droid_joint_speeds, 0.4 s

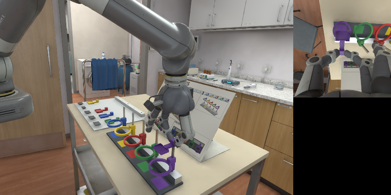R joints 71 43 12 77 -21 68 -154, 390 -582 156, 12 0 -99, 27 96 3, 9, tips 0 -18 174, 30 97 176, 0 14 176, -30 95 176. Torso joints 785. Base. Camera -36 -833 431, 72 63 -29, 67 -74 5

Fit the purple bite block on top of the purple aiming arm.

[0.00, 0.00, 0.00, 0.00, 0.00, -0.01, 0.00, 0.91, 0.000, -0.049, 0.018, 0.000, 0.000, 0.000, 0.000, 0.069, 0.031, 0.000, 0.000, 0.000, 0.000, 0.000, 0.000, 0.000]
